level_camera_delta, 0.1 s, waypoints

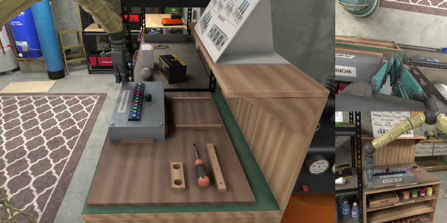R -220 462 1101, 0 100 0, 14 0 99, 8. Camera 558, 0 50 86, 100 -1 0

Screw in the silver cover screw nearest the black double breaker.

R500501499500500500492
